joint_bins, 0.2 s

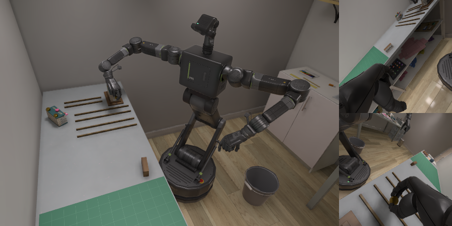R joints 84 87 -97 88 129 -70 -89, 352 -459 942, 2 1 -100, 21 98 1, 16, tips 16 29 124, 23 60 125, 6 62 125, -10 43 56, -22 42 51. L joints 43 100 -59 118 115 -42 -44, 327 377 967, 0 0 -100, -64 77 0, 52, tips 15 -1 124, 15 -93 125, 6 -44 74, -9 -40 66, -21 -39 60. Torso joints 337. Base. Camera 1196 576 1811, -66 -45 -61, -60 80 6

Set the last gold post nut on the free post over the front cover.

124 119 132 88 126 79 67 4 128 128 128 128 128 128 128 128 128 128 128 128 128 128 128 128 128 128 128 128 128 128 139 128 128 128 128 128 128 128 128 128 128 128 128 128 128 128 128 128 128 128
